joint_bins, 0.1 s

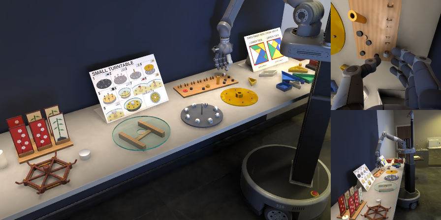R joints 30 55 12 106 -26 30 26, 519 -161 82, -7 6 -100, 76 -64 -9, 26, tips 0 -25 175, 30 24 178, 0 24 178, -30 24 178. Torso joints 951. Base. Camera 79 1804 972, 35 -77 -53, -92 -40 -4

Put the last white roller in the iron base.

128 129 128 128 128 128 128 44 128 128 128 128 128 128 128 128 128 128 128 128 128 128 128 128
